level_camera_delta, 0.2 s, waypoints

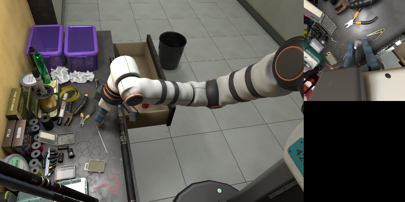R -106 571 394, -37 93 -4, 27 15 95, 22. Camera 1344, 8 77 64, 99 -10 0

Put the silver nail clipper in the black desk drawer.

R499484499500500500506
